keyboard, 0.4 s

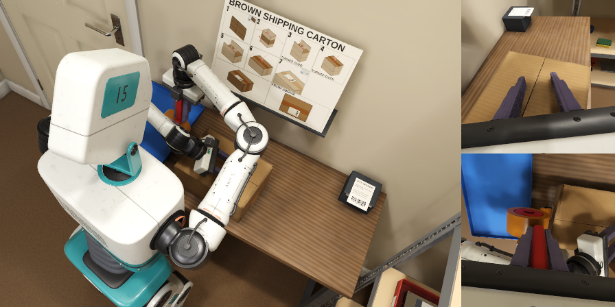R -73 1018 781, -7 100 -2, 84 5 -54, 22. L 130 1142 637, 79 60 -12, -15 0 -99, 50. Base. Camera 1293, 8 84 53, 100 -9 0

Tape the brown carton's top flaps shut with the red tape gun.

R> d17 r13 s13 e1 x22 L> f3
